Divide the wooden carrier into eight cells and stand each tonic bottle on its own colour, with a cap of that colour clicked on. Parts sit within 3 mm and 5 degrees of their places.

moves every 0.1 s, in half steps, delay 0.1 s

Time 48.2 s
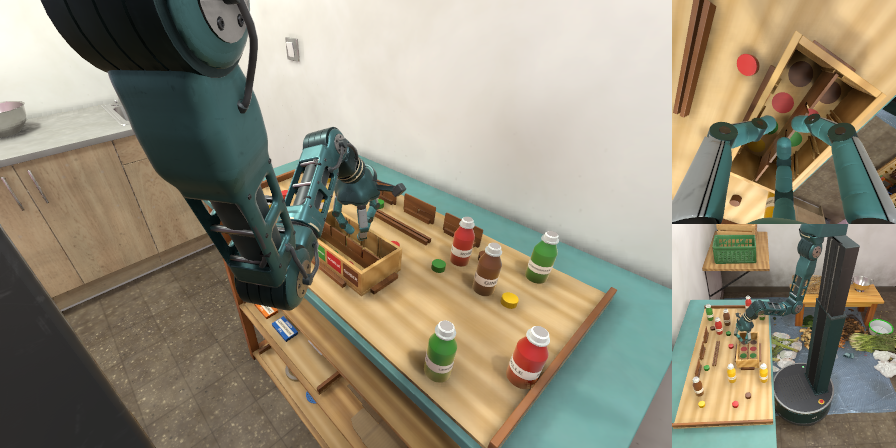C535 R509622412505600505424507436023t500480652i517510652m483510652e475587335

R598500532505500497500
R597502530505500497500
R597504530505502495500
R597506530505502495500
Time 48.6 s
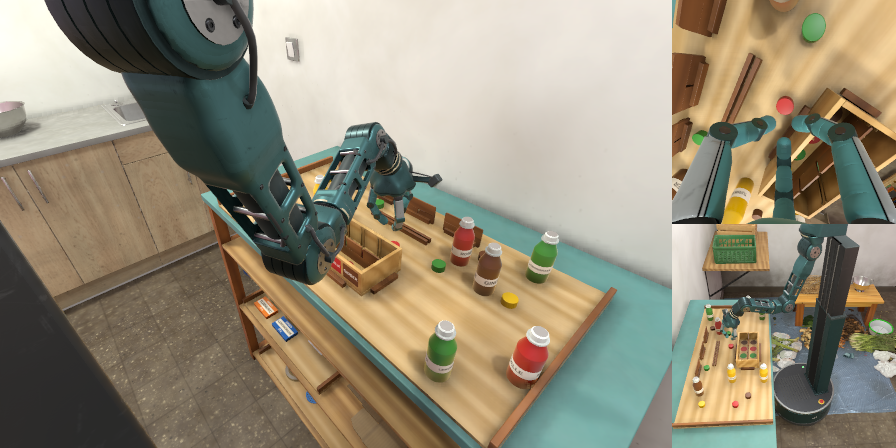C535 R530621419508599507424511436023t500480652i517510652m483510652e484583344

R596506532505500495500
R596506532505500495500
R593506531505500495500
R590508528505500495500
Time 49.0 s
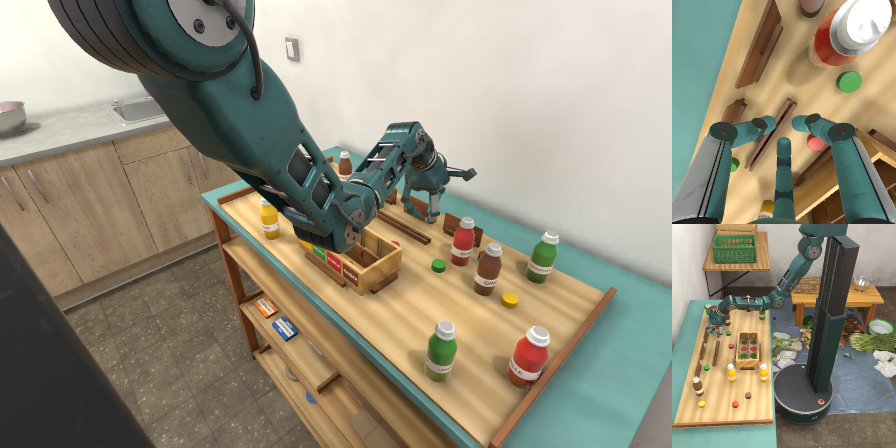C535 R551623427511599510424515437023t500480652i517510652m483510652e495575354

R572510522505500495500
R547512514
R524510504
R508504498
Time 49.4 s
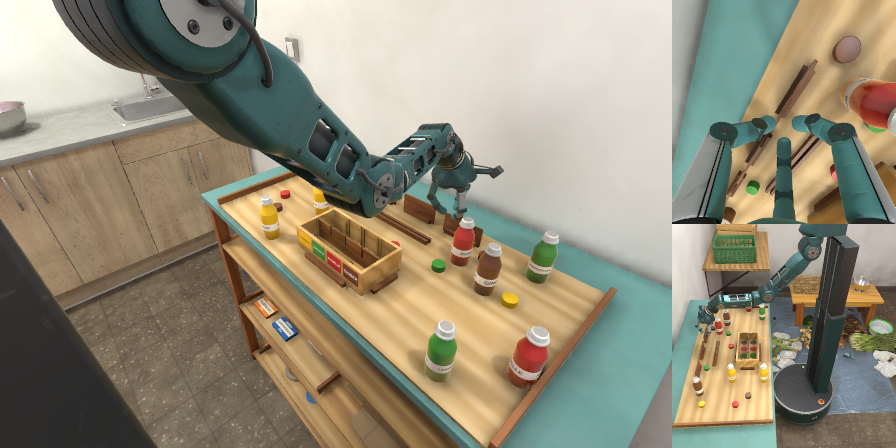C535 R568625433514598512424518437023t500480652i517510652m483510652e507564362

hold
hold
hold
hold
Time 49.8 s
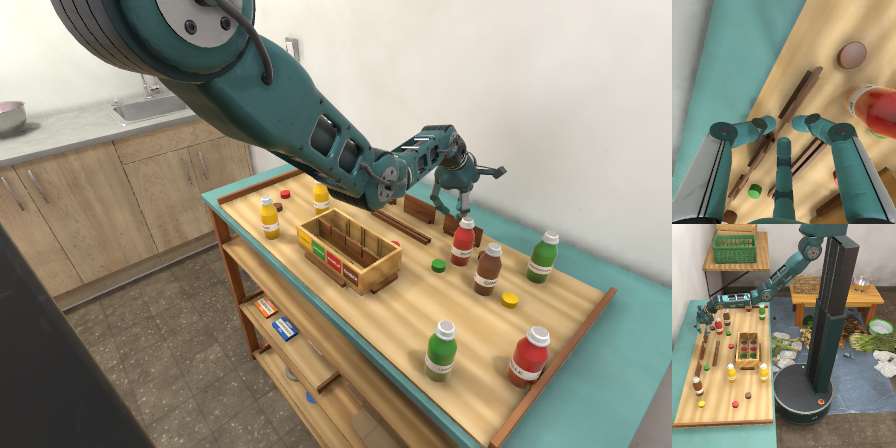C535 R568625433514598512424519437023t500480652i517510652m483510652e507564362

R499516496t500505500i496498500m504498500
R498530494
R498524494t500505500i496498500m504498500
R498514494t500505500i496497500m504498500
